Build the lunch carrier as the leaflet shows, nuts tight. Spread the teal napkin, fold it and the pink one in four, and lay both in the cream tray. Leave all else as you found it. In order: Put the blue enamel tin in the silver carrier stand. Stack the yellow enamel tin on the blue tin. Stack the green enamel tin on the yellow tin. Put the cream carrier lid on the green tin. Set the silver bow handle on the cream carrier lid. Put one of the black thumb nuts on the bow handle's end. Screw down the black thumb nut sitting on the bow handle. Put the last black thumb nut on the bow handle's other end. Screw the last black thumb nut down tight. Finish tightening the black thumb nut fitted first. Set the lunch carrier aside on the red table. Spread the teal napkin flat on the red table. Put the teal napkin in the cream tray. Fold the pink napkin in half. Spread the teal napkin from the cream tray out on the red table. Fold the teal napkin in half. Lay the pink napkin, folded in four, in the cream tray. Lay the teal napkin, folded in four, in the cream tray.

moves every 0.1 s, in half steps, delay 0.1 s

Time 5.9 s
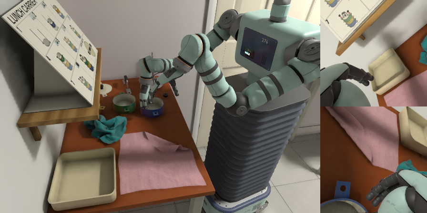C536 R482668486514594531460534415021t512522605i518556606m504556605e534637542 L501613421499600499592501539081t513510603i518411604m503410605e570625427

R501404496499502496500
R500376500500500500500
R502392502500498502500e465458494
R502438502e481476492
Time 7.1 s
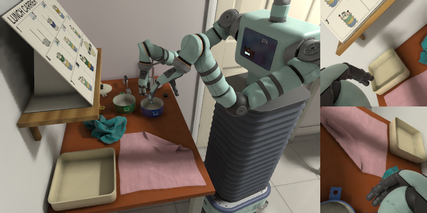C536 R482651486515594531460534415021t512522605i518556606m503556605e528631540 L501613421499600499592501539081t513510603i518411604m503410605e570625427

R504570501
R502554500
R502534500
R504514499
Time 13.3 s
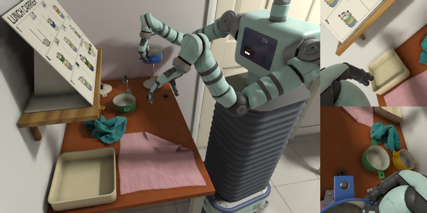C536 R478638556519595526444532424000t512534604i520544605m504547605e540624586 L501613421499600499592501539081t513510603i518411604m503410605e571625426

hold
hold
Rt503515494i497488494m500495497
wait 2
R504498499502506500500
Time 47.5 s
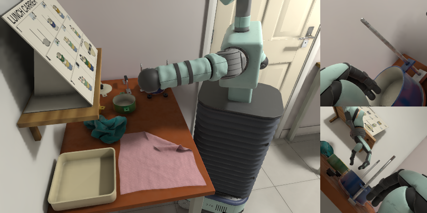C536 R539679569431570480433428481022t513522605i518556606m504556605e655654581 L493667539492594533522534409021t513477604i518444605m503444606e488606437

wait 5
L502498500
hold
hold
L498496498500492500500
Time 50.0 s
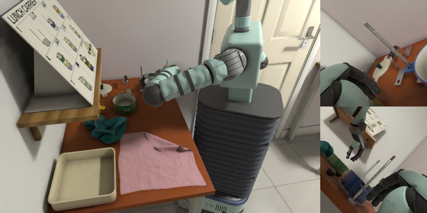C536 R539679569431570480433428481022t513522605i518556606m504556605e655654581 L477666523469594513588534466021t513477604i518444605m503444606e492623438

L473496465500462500500e509522505
L457500467498462500500e507520507
L439500467498462502500e505512507
L420502472500464502500e499500510
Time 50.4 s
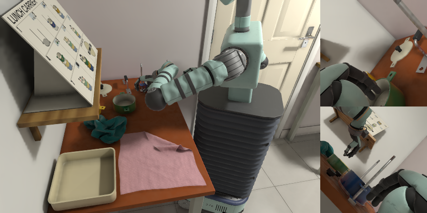C536 R539679569431570480433428481022t513522605i518556606m504556605e655654581 L470666515466594503594534493021t513477604i518444605m503444606e494628439

L404502476500466500500e492490517
L397504479500466500500e489486526
L393504481500468502500e490484532
L393502483500470502500e489484540
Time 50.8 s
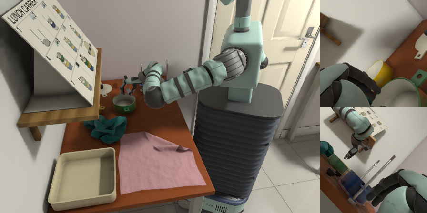C536 R539679569431570480433428481022t513522605i518556606m504556605e655654581 L450667509467594493592533518021t513477604i518444605m503444606e493627442

L393500481500470502500e490484548
L397502483500472502500e491484556
L407500486500476502500e494482563
L430498487500482502500e497486555
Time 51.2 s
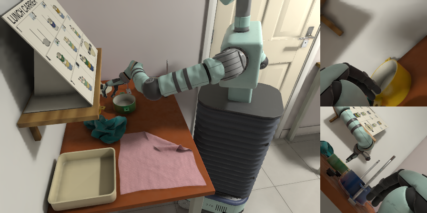C536 R539679569431570480433428481022t513522605i518556606m504556605e655654581 L427669505470594486586534539021t513477604i518444605m503444606e490624452

L453496492500488502500e501488542
L477496495500494502500
hold
hold
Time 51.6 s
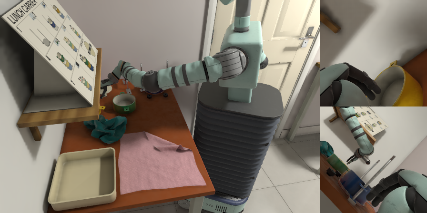C536 R539679569431570480433428481022t513522605i518556606m504556605e656654581 L416669503471594482581534548021t513477604i518444605m503444606e490621461

hold
L500512498
L500530498
L500540500
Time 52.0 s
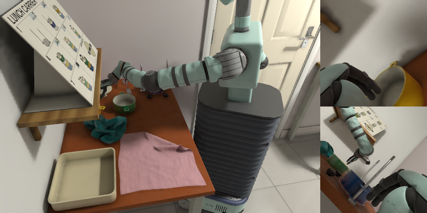C536 R539679569431570480433428481022t513522605i518556606m504556605e655654581 L416671503471594482581534548021t513477604i518444605m503444606e490622462

L502542498
L502536498500500502500
L502526498
L502512498
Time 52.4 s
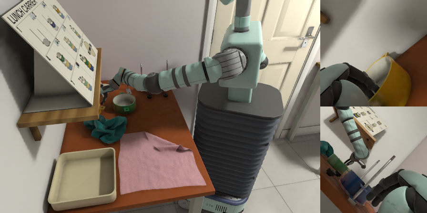C536 R539679569431570480433428481022t513522605i518556606m504556605e655654581 L415680503470594482581535548021t513477604i518444605m503444606e492626465

hold
hold
Lt500497500i500503500m500504500
Lt500495500i500506500m500506500
hold
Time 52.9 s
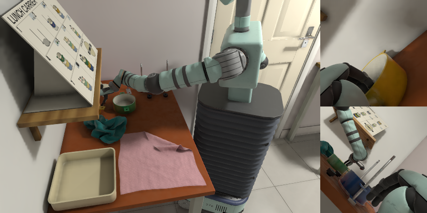C536 R539679569431570480433428481022t513522605i518556606m504556605e655654581 L415682503470594482581535548019t513476604i518445606m503445606e493626466

Lt500496500i500506500m500506500
Lt500496500i500506500m500506500
Lt500496500i500506500m500506500
Lt500496500i500506500m500506500
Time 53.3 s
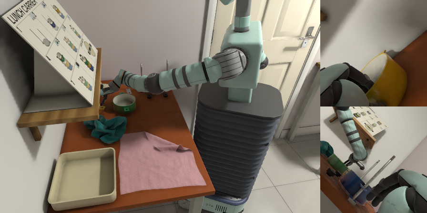C536 R539679569431570480433428481022t513522605i518556606m504556605e655654581 L415682503470594482581535548007t513471604i518452606m503453606e493626466

Lt500495500i500506499m500505499
Lt500497499i500503499m501502499
Lt501491496i499506497m501503497
Lt501485494i499508496m501505497
Lt501484494i499508496m500506497
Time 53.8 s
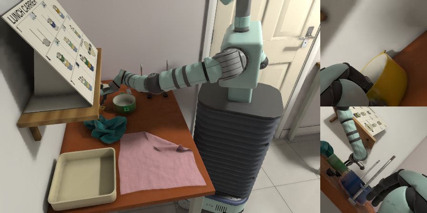C536 R539679569431570480433428481022t513522605i518556606m504556605e655654581 L415682503470594483581535548000t513469604i518457605m504455605e493626466

Li499508496
Lm500506497
hold
hold
L504480498
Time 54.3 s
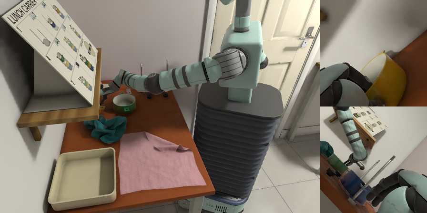C536 R539679569431570480433428481022t513522605i518556606m504556605e656654581 L415682503470594483581535548000t513468604i517457605m503455605e493626466

L508462499500502500500
L529452504500506500500e489484463
L553448507500510500500
L580454512500518500500
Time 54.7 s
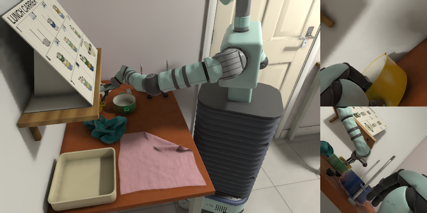C536 R539679569431570480433428481022t513522605i518556606m504556605e656654581 L419674504470594484582534545000t513468604i517457605m503456605e491624461

L595464516500526500500
L577464516500532500500e499496448
L553464517500534500500e494480456
L537464518498536500500e493472463
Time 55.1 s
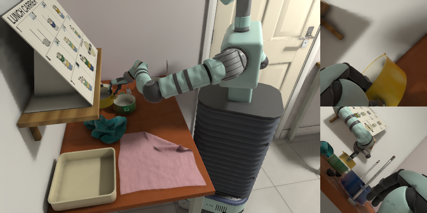C536 R539679569431570480433428481022t513522605i518556606m504556605e655654581 L436666508467594491590534527000t513468604i517456605m503456605e491625447

L528464517498538500500
L524462515500540500500
L524460515500538500500
L524460515500538500500
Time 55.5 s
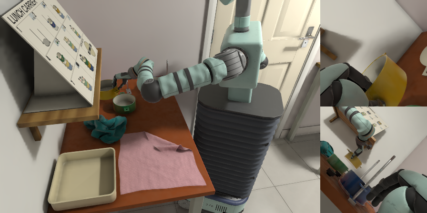C536 R539679569431570480433428481022t513522605i518556606m504556605e655654581 L442659512465594500594535500000t513468604i517456605m503456605e490618439

L522462515500538500500
L522462515502538500500
L522462515502538500500e502462469
L522462515500538502500e502462471
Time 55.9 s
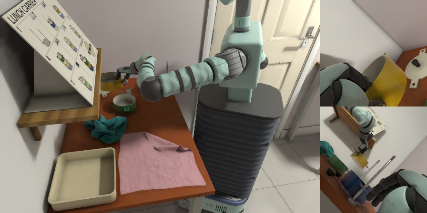C536 R539679569431570480433428481022t513522605i518556606m504556605e655654581 L446651516467594510590534474000t513468604i517456605m503456605e490612432

L522460515500538502500
L524460515502540500500
L522460515502540500500
L522462515500538500500
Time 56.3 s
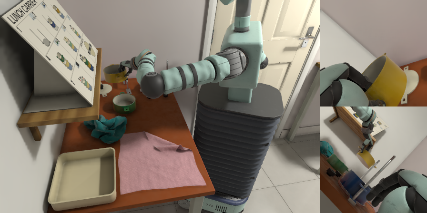C536 R539679569431570480433428481022t513522605i518556606m504556605e655654581 L451645519470594518580535452000t513468604i517456605m503456605e491604426

L522462515500538500500
L522460515502538500500
L522460515502538500500
L522462515500538500500
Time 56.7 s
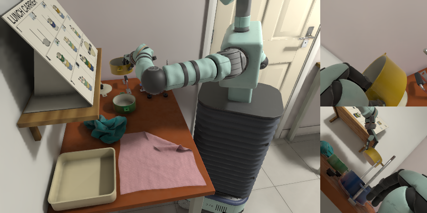C536 R539679569431570480433428481022t513522605i518556606m504556605e655654581 L455637523477594526563535431000t513468604i517456605m503456605e492597422

L522462517500538500500
L522462517502538500500e501452508
L520462516502538500500i500508497m501507496e501458508
L520460516500538500500
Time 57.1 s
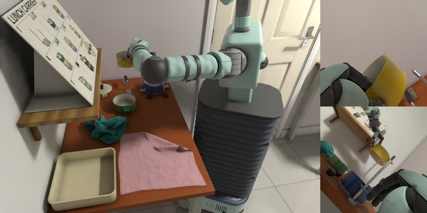C536 R539679569431570480433428481022t513522605i518556606m504556605e655654581 L461629527487594532538535414000t513468604i517456605m503456605e493588422

L522462515500538502500
L522464517502538502500
L524468517502540500500
L526476517502540500500
